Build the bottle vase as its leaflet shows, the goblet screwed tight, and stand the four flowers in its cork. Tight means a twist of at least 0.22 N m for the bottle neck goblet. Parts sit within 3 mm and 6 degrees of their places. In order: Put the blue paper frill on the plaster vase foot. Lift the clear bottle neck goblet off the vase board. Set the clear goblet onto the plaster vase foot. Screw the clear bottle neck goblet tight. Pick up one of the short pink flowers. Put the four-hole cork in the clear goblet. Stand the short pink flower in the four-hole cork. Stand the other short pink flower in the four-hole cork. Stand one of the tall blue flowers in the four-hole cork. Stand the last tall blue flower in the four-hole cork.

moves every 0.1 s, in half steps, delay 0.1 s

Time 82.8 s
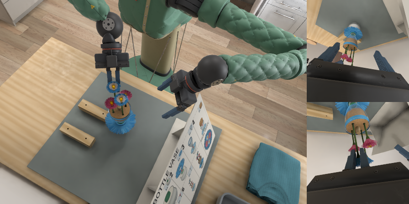C562 R479672352510563423599500512013e386584471 L520675343443582492513500401100e663661396

R494460550e495476532
R492452556e494472542
R493448564e490470550
R491444568500500500527e488472557
R493448562e490474550
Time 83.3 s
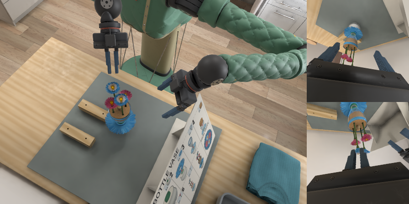C562 R477659367510563423599500512013e382575488 L520675344443582492513500401100e663661396

R494462546e494484534
R497478526e499494512
Re502500498
hold
hold
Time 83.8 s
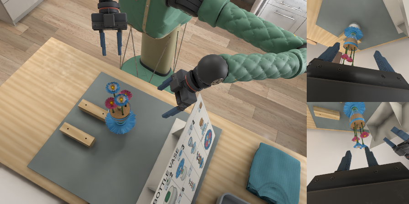C562 R476653375510563423599500512040e381572494 L520675343443582492513500401100e663661396

hold
hold
hold
hold
hold
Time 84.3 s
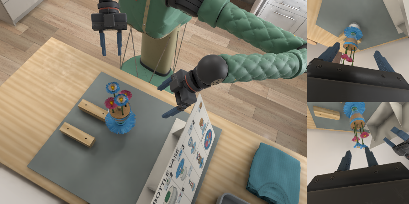C562 R476653375510563423599500512040e381572495 L520675344443582492513500401100e663661396

hold
hold
hold
hold
hold
